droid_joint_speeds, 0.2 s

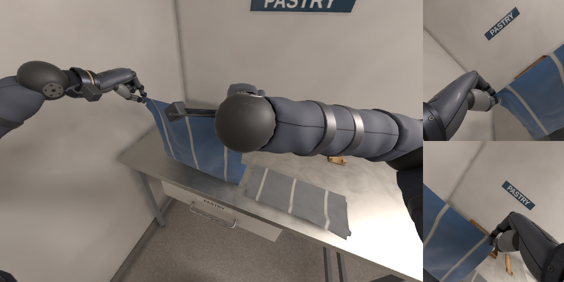R joints 96 13 -74 121 32 -112 85, 499 30 1228, 54 1 -84, 84 1 54, 0, tips 11 41 125, 17 51 126, 6 45 62, -10 43 56, -22 41 51. L joints 71 81 -50 115 78 -44 19, 560 323 1221, 50 -19 -85, -79 30 -53, 0, tips 16 -43 124, 17 -52 126, 6 -45 63, -10 -43 56, -22 -42 51. Torso joints 728. Base. Head 11 40. Camera 134 18 1449, 75 15 -64, 20 -98 0

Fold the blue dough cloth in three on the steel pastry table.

[0.01, 0.13, -0.16, 0.03, 0.03, 0.25, 0.11, 1.00, 0.000, 0.000, 0.000, 0.000, 0.000, 0.000, 0.000, 0.000, 0.000, 0.000, 0.000, 0.000, 0.000, 0.000, 0.000, -0.14, 0.00, -0.09, 0.00, -0.17, 0.19, 0.08, 1.00, 0.000, 0.000, 0.000, 0.000, 0.000, 0.000, 0.000, 0.000, 0.000, 0.000, 0.000, 0.000, 0.000, 0.000, 0.000, -0.001, 0.000, 0.000, 0.00, 0.00, 0.00]
